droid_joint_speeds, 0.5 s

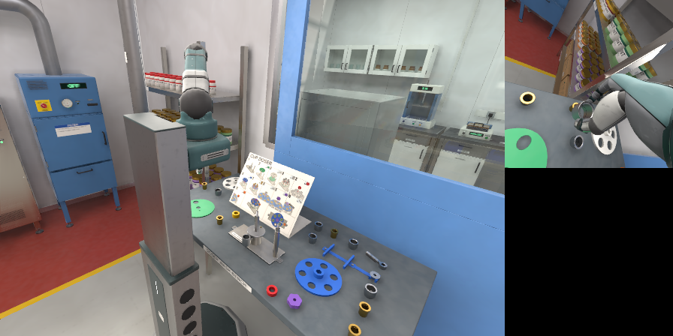R joints -57 56 132 -43 -6, 271 340 177, 4 -5 -100, 48 88 -3, 21, tips 16 20 124, 15 68 125, 7 45 63. Torso joints 982. Base. Camera -393 -727 729, 65 64 -40, 71 -70 5

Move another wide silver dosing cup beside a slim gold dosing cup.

[-0.11, 0.65, -0.53, -0.15, 0.00, 0.94, 0.000, 0.000, 0.000, 0.000, 0.000, 0.000, 0.000, 0.000, 0.000, 0.000, 0.000, 0.000, 0.000]
